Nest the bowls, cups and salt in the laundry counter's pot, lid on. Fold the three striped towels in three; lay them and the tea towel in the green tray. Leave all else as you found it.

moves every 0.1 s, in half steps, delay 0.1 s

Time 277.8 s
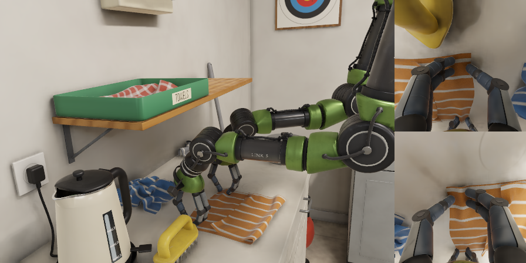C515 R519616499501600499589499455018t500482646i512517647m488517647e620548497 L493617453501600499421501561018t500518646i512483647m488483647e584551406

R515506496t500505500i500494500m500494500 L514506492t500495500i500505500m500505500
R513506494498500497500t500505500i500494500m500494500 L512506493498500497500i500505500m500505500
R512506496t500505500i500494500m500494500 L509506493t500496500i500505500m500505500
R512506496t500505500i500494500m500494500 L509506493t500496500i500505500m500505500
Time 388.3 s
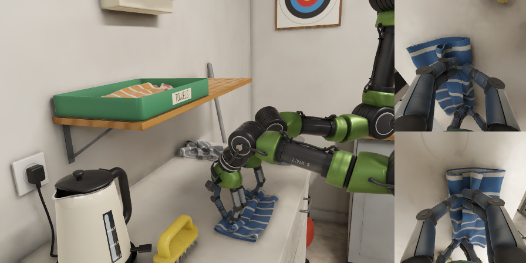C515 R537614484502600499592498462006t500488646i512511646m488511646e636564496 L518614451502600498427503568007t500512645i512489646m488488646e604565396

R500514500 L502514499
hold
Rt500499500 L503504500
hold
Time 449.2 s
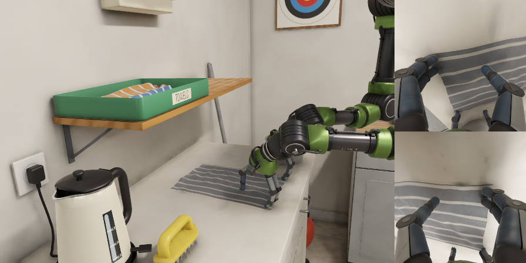C515 R564614526479597511585524453079t500451645i512547647m488547647e669565549 L542614481483597516430476567081t500549646i512452647m488451647e650561448

R494484505502500506500m500503500 Lm500499500
R485470507505500509500
R476460511504498512500i500499500m500499500
R458458518507498512500
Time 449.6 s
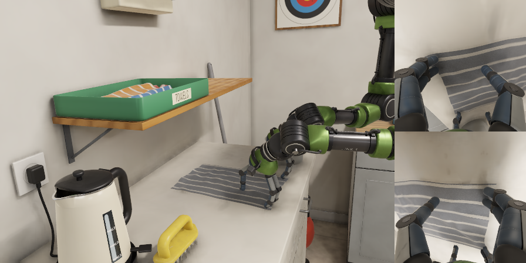C515 R563610527476596513584528454081t500451645i512550646m488550647e669565549 L542614481483597516430476567080t500549646i512452647m488452647e650561448

R440460527507498512500
R422464537507500512500 Lm500499501
R411468542506500513500
R405470545506498513500
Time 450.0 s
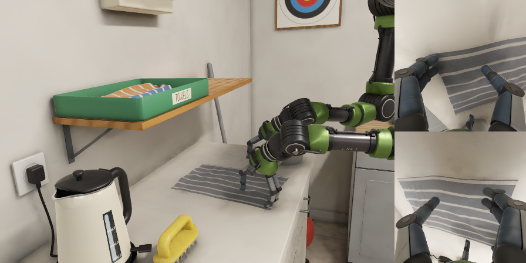C515 R552605532470594517583535455080t500451645i512549646m488548647e663564547 L542614481483597516430476567080t500549646i512452647m488452647e650561448

R404472546506498513500
R402472544507498512500 Lm500499500
R402474544507498512500
R405478545507498512500
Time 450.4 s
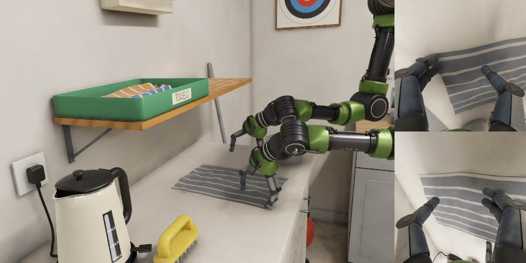C515 R538601539464592519581540457080t500451645i512549646m488548647e656563545 L542614481483597516430476567080t500549646i512452647m488452647e650561448

R410484544504498512500
R416492542504498512500
R419500539503498510500
R423504535505498509500
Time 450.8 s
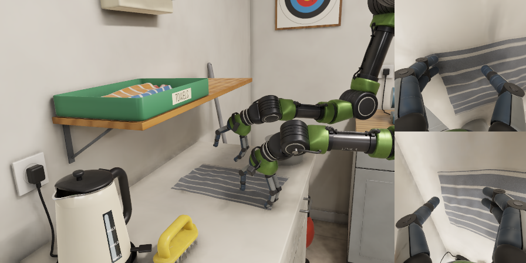C515 R522599546458588521579547459080t500451645i512549646m488548647e644560545 L542614481483597516430476567080t500549646i512452647m488452647e650561448

R428506534505498509500
R440506530503498508500
R455504523502498506500
R473502514
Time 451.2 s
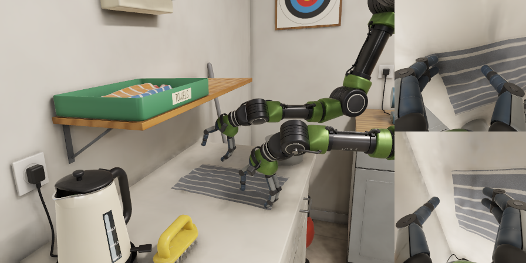C515 R513600551455587523577550461080t500451645i512549646m488548647e637558545 L542614481483597516430476567080t500549646i512452647m488452647e650561448

hold
Li500499500
Li500499499
hold
Lm500500499
hold
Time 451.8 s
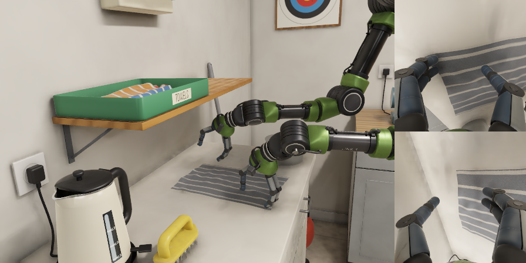C515 R510600553454586523577551462080t500451645i512549646m488548647e635557545 L542614481483597516430476567080t500549646i512452646m488452646e650561448

Li500499500m500499500
hold
Li500499501
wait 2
R519500492499500498500t500509500i500491500m500492500 L504500502t500492500i500509501m500509501
R539502485498502494500t500512500i500487500m500488500 L504498502t500488500i500513500m500513500
R564502472495502491500t500512500i500487500m500488500 L504494502t500488500
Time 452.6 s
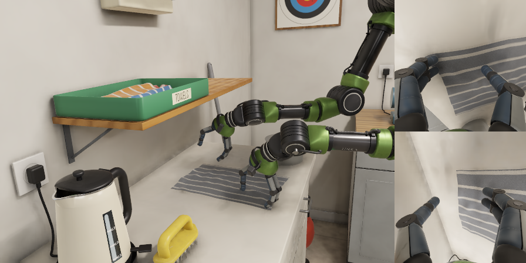C515 R510600552454586523577551461078t500452645i512547646m488547647e635557545 L542614481483597516430476567078t500548646i512452646m488453646e650561448

R583502463494502489500t500512500i500488500m500488500 L504490499t500488500i500512500m500512500
R596504454493502488500t500512500i500488500m500488500 L504486499t500488500i500512500m500512500
R602504452493502485500t500503500i500498500m500497500 L506484498t500496499i500503500m500503500
R602506452492502483500t500513497i500490498m500490498 L506486498499498498500t500486497i500511498m500511498
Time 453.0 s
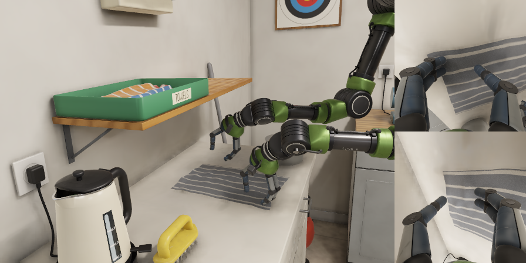C515 R521601547459589521579546459048t500468646i512532646m488533647e643560545 L543613481482597517430476567048t500533646i512468647m488468647e651561448

R602508455492502481500t500501500i500499500m500499500 L506488498498498497500t500499500i500501500m500501500
R598512456490502477500t500513497i500491498m500490498 L508494497494496492500t500488497i500509498m500509498
R594514458487502474500t500498501i500499501m500499501 L508496497491492489500t500502501i500500501m500500501
R592516458486502473500t500507498i500495499m500494499 L508500494489490486500t500493498i500506499m500506499
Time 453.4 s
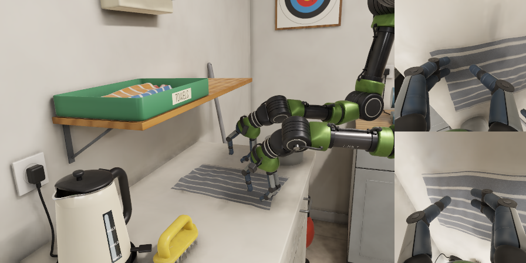C515 R539603538469594516583535456031t500477644i512525645m488525646e654563545 L543612480484598515428478566031t500523644i512475646m488475645e650561448

R590516459485502471500t500495502i500502502m500502501 L509500493488488484500t500505502i500498501m500498501
R590516459485500471500t500496501i500501501 L511502491488488484500
R590516459485500471500i500502501 L511502491488488484500
R592518458485500471500 L509502493488488484500
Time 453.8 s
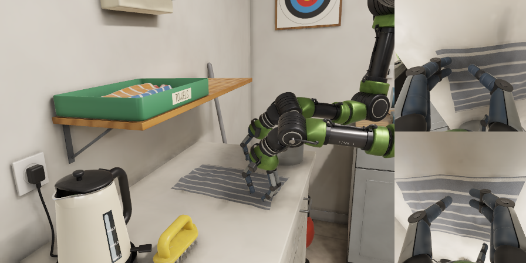C515 R551605532481598510586521454032t500476645i512525647m488525646e658564546 L545612479491599509424487563032t500525645i512476646m488476646e648562447

R589518460486502473500 L509502493488488484500
R581524464489502476500 L509506493487490487500
R570530470491502479500 L509510493490490490500
R551534477493500485500 L511514494
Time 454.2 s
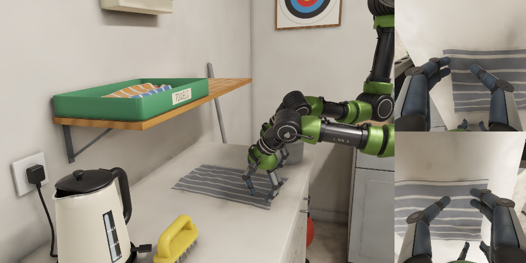C515 R566609525497600501588503452035t500473645i512526647m488526647e664564547 L546613477499600501419499558036t500527646i512474646m488475646e645562446

R533534487 L509516495
R519534492 L508518497499500498500
R512530496 L506518498
R506522498 L504516499
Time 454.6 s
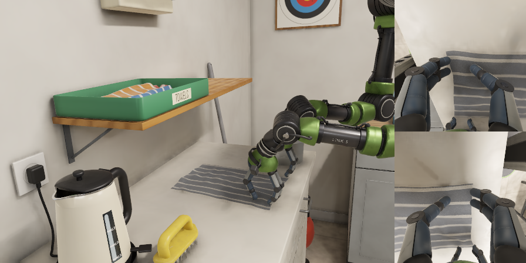C515 R571614522502600499588498452035t500473645i512526647m488526647e665565547 L547615477501600499418501557036t500527646i512474646m488475646e645562446

R502514499 L503512500
R502508499 L503508500
hold
R503502500
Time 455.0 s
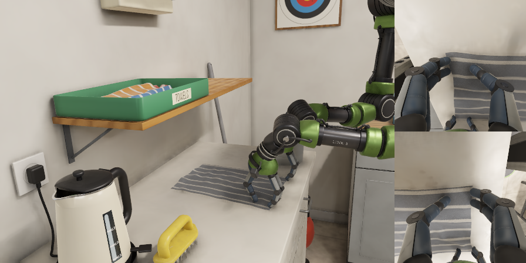C515 R571617522502600499588498452035t500473645i512526647m488526647e665565548 L547617477501600499418502557035t500527645i512474646m488475646e645562446

hold
hold
Rt500504500i500495500m500495500 Lt500496500i500504500m500504500
hold
Ri500495500m500495500 Li500504500m500504500
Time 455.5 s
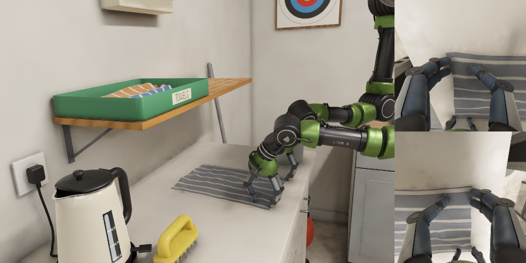C515 R571617522502600499588498452033t500474645i512524647m488524647e666565548 L547617477501600499418501557033t500526645i512475646m488476646e645562446

Rt500504500i500495500m500495500 L504504499498500497500t500496500i500504500m500504500
R503502500499500498500t500504500i500495500m500495500 Lt500496500i500504500m500504500
Rt500504500i500495500m500495500 Li500504500m500504500
Rt500504500i500495500m500495500 Lt500496500i500504500m500504500
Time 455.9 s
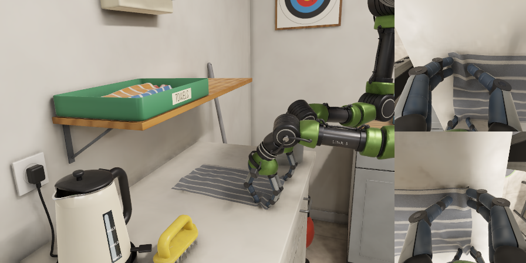C515 R571617522502600499588498452024t500477645i512518647m488518647e666565548 L547617477501600498418502557024t500521645i512480646m488481646e645562446

R503502500499500496500t500504500i500495500m500495500 L503504500499500496500i500504500m500504500
Rt500504500i500495500m500495500 Lt500497500i500504500m500504500
Rt500504500i500495500m500495500 Lt500497501i500504500m500504500
Rt500504500i500495500m500495500 Lt500497501i500504500m500504500
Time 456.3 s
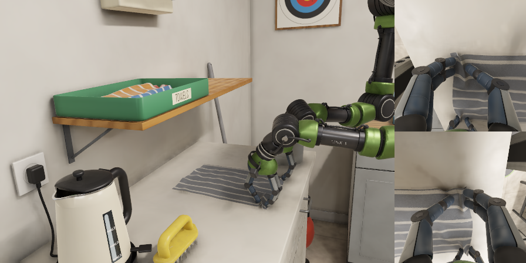C515 R571616522503600498588497452014t500481645i512512647m488512647e665565547 L547617477502600498418503557015t500517645i512485646m488485646e644563446

Rt500504500i500495500m500495500 Lt500497501i500504500m500504500
Rt500504500i500495500m500495500 Lt500496500i500504500m500504500
Rt500504500i500495500m500495500 Lt500496500i500504500m500504500
Rt500504500i500494500m500495500 Lt500496500i500504500m500504500
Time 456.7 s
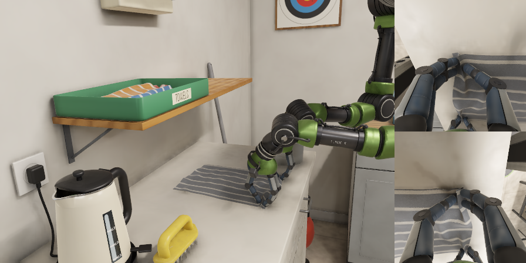C515 R571617522503600498588496452005t500485645i512507647m488507647e665565547 L547617477503600498418503557007t500513645i512489646m488490646e644563446

Rt500505500i500494500m500494500 Lt500497500i500504500m500504500
Ri500494499m500494499 Lt500497501i500504500m500505500
Rt500506500i500495499m500495499 Lt500497501i500505500m500505500
Rt500508497i500492497m500493497 Lt500497501m500505500
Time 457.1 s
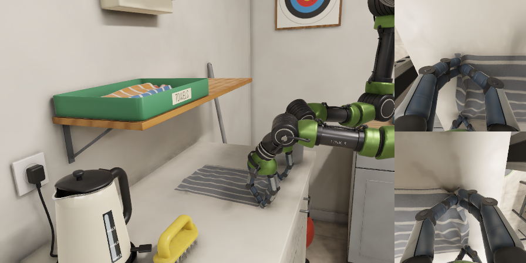C515 R571616522503600498588496452001t500486646i512504648m488504647e665565547 L547617477503600498418503557000t500510645i512493647m488493647e644563446

Rt500519491i500485492m500485492 Lt500501500i500505500m500506500
Rt500528484i500477487m500477487 Lt500501500i500506500m500506499
Rt500530482i500475485m500476486 Lt500498499i500502499m500503498
L503506498t500487495i500508496m500510495
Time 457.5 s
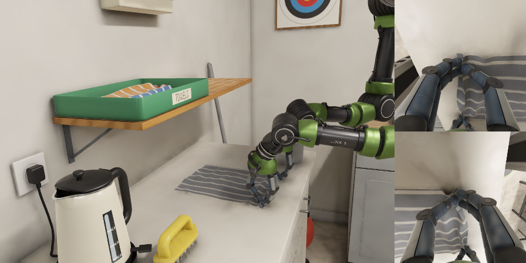C515 R572616522503600498588496452000t500489645i512501646m488503647e665565547 L547617477503600498418503557000t500511646i512496647m488496648e644563446

Ri500477487 Lt500476488i500516491m500518490
Lt500470482i500522487m500524486
hold
Lt500473483m500522487
hold
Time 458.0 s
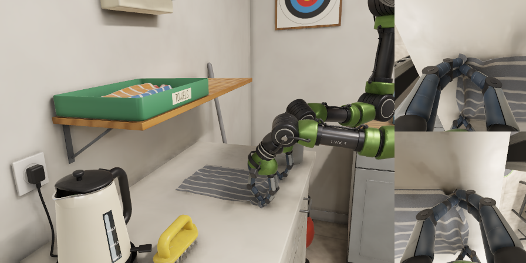C515 R571616522503600498588496452000t500489645i512501646m488503647e665565547 L547617477503600498418504557000t500507644i512497646m488497646e644563446

hold
R501500502 L502500499
R501494502501500502500 L502494499
R498484501 L499482498500500503500
R497474502502500503500 L497470500501500504500
R495464504502500503500 L497460500t500474484
R495458504502500506500 L496454501502500503500
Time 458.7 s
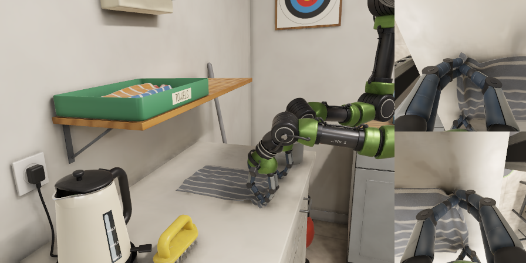C515 R571615522503600498588497452000t500489645i512501646m488503647e665565547 L547615477502600498418503557000t500507644i512497646m488497646e644563446

R495452504t500527484 L494450502502500503500
R491446505 L492442503
R488438507 L489436506
R486430508 L487430506
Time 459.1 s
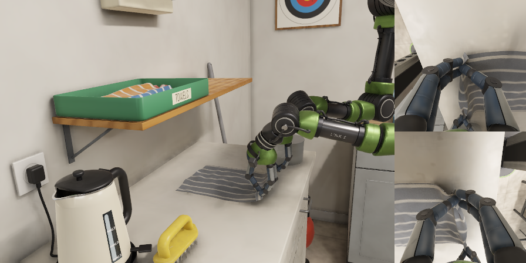C515 R569607523500600499588500452000t500489645i512501646m488502647e663564547 L546607477500600500418501557000t500507644i512497646m488497646e642563447

R486426508 L485428507
R483424508 L483424508
R485424510 L483424508
R485424510 L483422508
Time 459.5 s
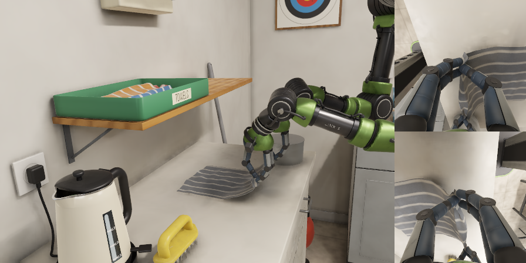C515 R567597524500600499588500452000t500489645i512501646m488502647e660564546 L543597478500600500418500557000t500507644i512497646m488497646e638564448

R485424510 L483424508
R485426510 L483424508
R483426508 L485426507
R486430508 L485430507
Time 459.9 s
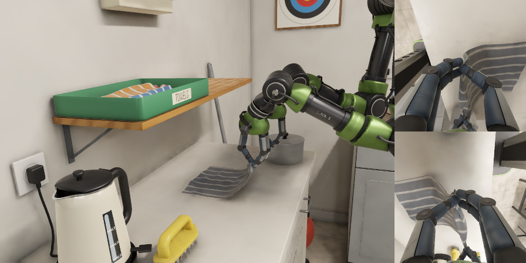C515 R564584526500600499588500452000t500489645i512501646m488502647e653563544 L540584480500600500418500557000t500507644i512497646m488497646e629565450

R486430508 L486430508
R488434507 L488432507
R488434507 L488434507
R488434507 L488434507
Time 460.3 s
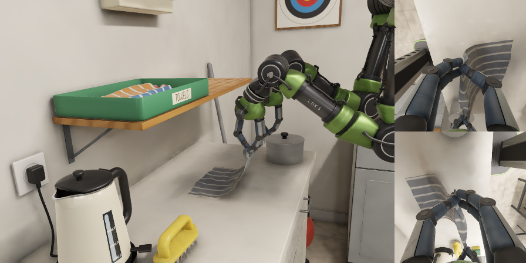C515 R562574527500600499588500452000t500489645i512501646m488502647e649561542 L538575481500600500418500557000t500507644i512497646m488497646e623565452

R489434509 L488434507
R488434507 L488434507
R489442509 L489442506
R492452506 L492452506
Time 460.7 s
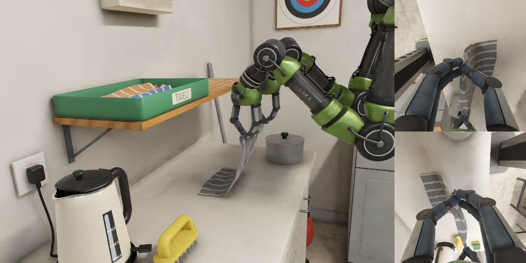C515 R559563528500600499588500452000t500489645i512501646m488502647e640559540 L535563482500600500418500557000t500507644i512497646m488497646e611564455

R497466505 L495466504
hold
hold
hold
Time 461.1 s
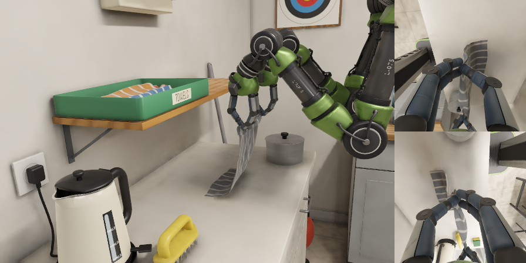C515 R558558528500600500588500452000t500489645i512501646m488502647e637557540 L534558483500600500418501557000t500507644i512497646m488497646e607563456

hold
hold
hold
hold
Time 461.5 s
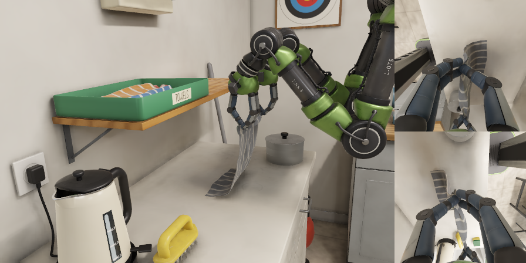C515 R558558528500600500588500452000t500489645i512501646m488502647e637557540 L534558483501600500418501557000t500507644i512497646m488497646e607563456

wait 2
R507508499 L509506498
R513516497 L515516496
R523530494 L525530493
R532538492 L531540491
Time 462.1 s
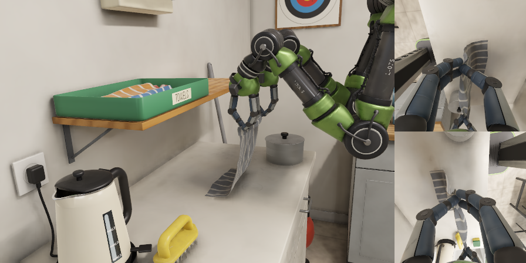C515 R559560528500600500588500453000t500489645i512501646m488502647e638558540 L535560482501600500418501557000t500507644i512497646m488497646e608564456

R537546491 L538546490
R538548490 L540548489
R538550490 L540548489
R538550490 L537550489
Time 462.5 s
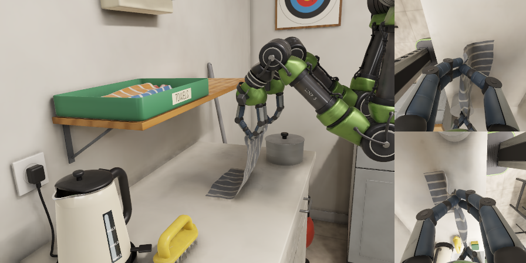C515 R564568526500600500588500452000t500489645i512501646m488502647e647561541 L541568480501600500418501557000t500507644i512497646m488497646e621565452

R537550491 L537550489
R537550491 L537550489
R535548490 L537548489
R535548490 L537546489
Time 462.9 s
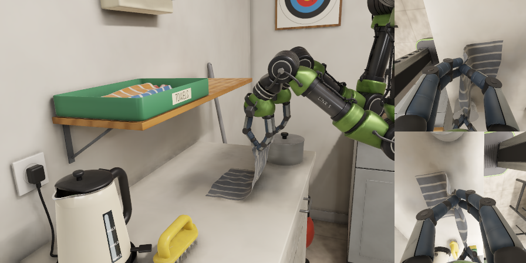C515 R570575524500600500588500452000t500489645i512501646m488502647e655563543 L546576478501600500418501557000t500507644i512497646m488497646e631565449

R535546490 L537546489
R535546490 L534544488
R533544490 L534544488
R533544490 L534544488
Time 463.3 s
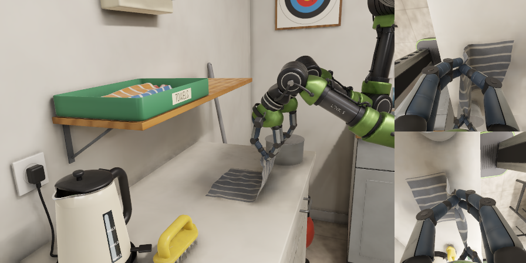C515 R574583523500600500588500452000t500489645i512501646m488502647e661564546 L551583477501600500418501557000t500507644i512497646m488497646e641563447

R533544490 L534544488
R533544490 L531544488
R528544490501502502500 L527544489
R524544491 L523544490
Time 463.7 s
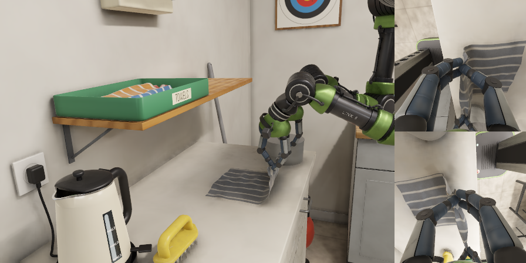C515 R579590521500600500588500452000t500489645i512501646m488502647e667565548 L556590475501600500418501557000t500507644i512497646m488497646e649561445

R518542494 L519542492
R515542496500500500500 L515542493
R509540498 L509540495
R503540500 L502538499
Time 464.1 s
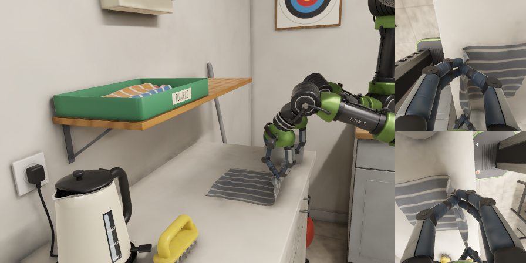C515 R581596520500600500588500452000t500489645i512501646m488502647e670565549 L558596474501600500418501557000t500507644i512497646m488497646e653560445

R495536504 L495536504
R491534507 L489534506
R486532508 L486532508
R485532510 L483530508
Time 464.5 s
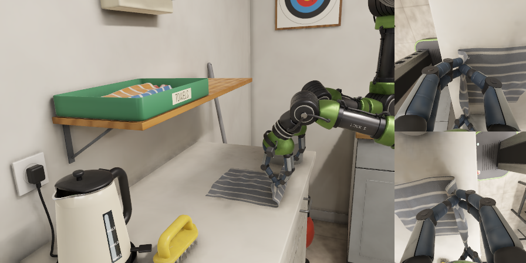C515 R580601520500600500588500452000t500489645i512501646m488502647e671565550 L557602474501600500418501557000t500507644i512497646m488497646e654560444

R482528509 L483528508
R483526511 L483526508
R482524509 L482524509
R485524510 L482524509
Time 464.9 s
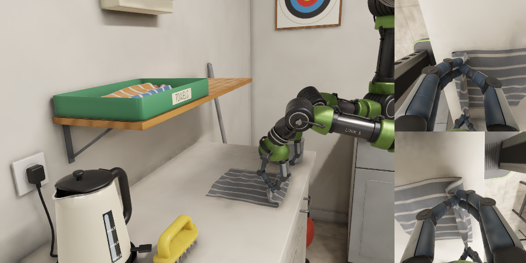C515 R577606522500600500588500452000t500489645i512501646m488502647e670565549 L554606476501600500418501557000t500507644i512497646m488497646e652560444

R483522511 L482522509
R483522511 L482522509
R483522511 L482520509
R485522510 L483520508
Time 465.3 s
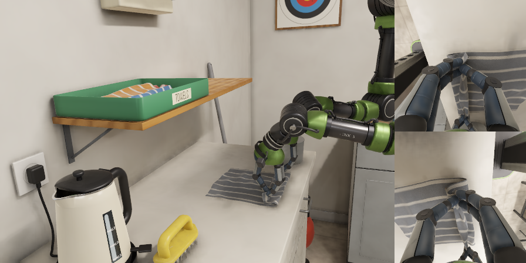C515 R574610523500600500588500452000t500489645i512501646m488502647e669565549 L551610477501600500418501557000t500507644i512497646m488497646e649561445

R486518508 L487518506
R489512506 L489514506
R494506505
hold
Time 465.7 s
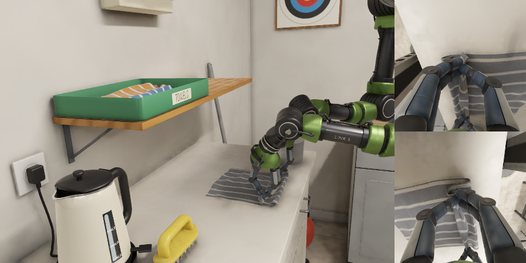C515 R572613525500600500588500452000t500489645i512501646m488502647e667565548 L548613478501600500418501557000t500507644i512497646m488497646e646562445

hold
R503500500
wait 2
R497500502 L498500501
R491502505 L496502501
R483502508 L491504505
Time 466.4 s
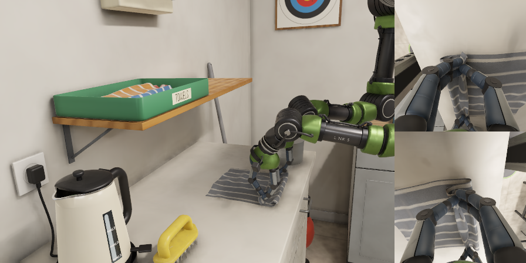C515 R571613525500600500588500452000t500489645i512501646m488502647e667565548 L548613479501600500418501557000t500507644i512497646m488497646e646562445

R479504512 L488504507
R476504514 L485504507
R473504514 L485504507
R471504515 L485506507
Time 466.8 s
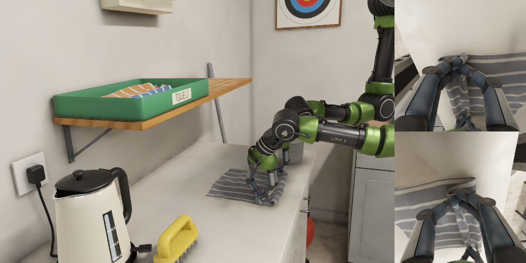C515 R568614526500600500588500452000t500489645i512501646m488502647e665565548 L546614480501600500418501557000t500507644i512497646m488497646e644563446

R473504514 L486506508
R477504513 L488506507
R483502511 L491504505
R491502507
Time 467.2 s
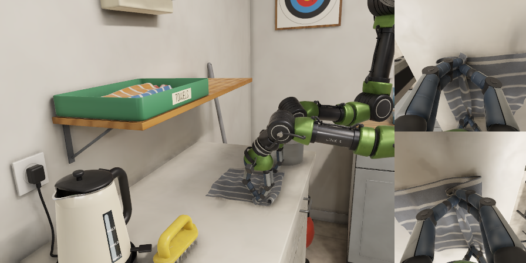C515 R564615528500600500588500452000t500489645i512501646m488503647e661564547 L544615481501600500418501557000t500507644i512497646m488497646e641563446

L498500501
hold
hold
hold
R497500502501500502500i500478487m500477487 L497500502501500504500t500475484i500520488m500521488
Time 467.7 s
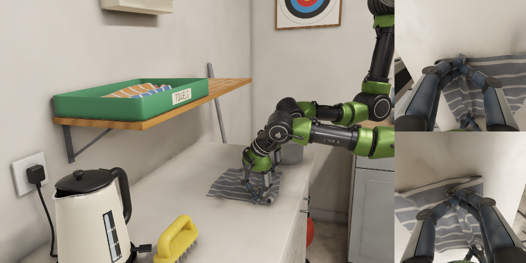C515 R562615529500600500588500452000t500489645i512501646m488503647e660564547 L543615481501600500418501557000t500507644i512497646m488497646e640563447

R491502505502500506500t500518490i500489492m500487492 L492502506503500508500t500484491i500511493m500511493
R488502507503500508500t500499498i500509499m500508499 L491502507505500509500t500504499i500492499m500492499
R488502507505500509500t500486501i500520500m500520500 L489502509506500508500t500518501i500480500m500485499
R485500510505500509500t500482502i500524501m500524501 L485500510506500508500t500522502i500477501m500478501
